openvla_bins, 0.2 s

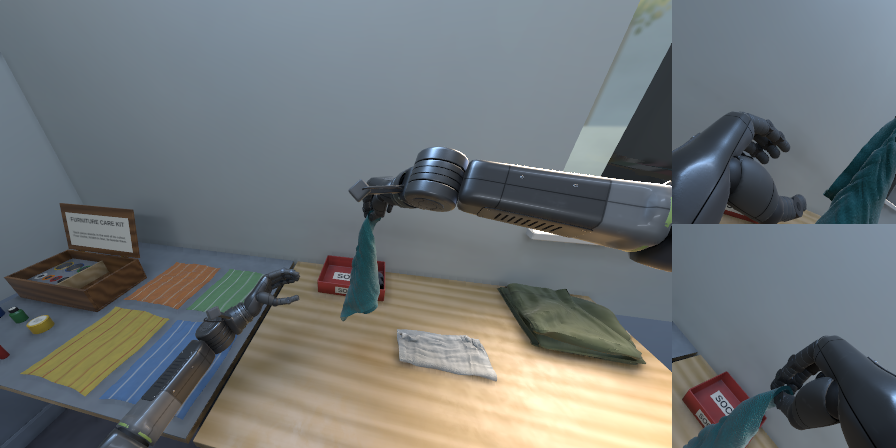R 83 -18 522, -9 62 78, -21 -78 60, 0, tips 14 45 122, 23 56 125, 4 56 125, -12 50 122, -28 52 109. L -117 176 634, 99 -5 9, 9 78 -61, 52, tips 14 -13 125, 21 -80 125, 4 -80 125, -13 -80 122, -28 -82 109. Base. Head 9 26. Camera 1471, 0 -89 -45

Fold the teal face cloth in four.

128 128 128 128 128 128 0 128 128 128 128 128 128 128 128 128 128 128 128 128 128 128 128 128 128 128 128 128 137 128 128 128 128 128 128 128 128 128 128 128 128 128 128 128 128 128 128 128 128
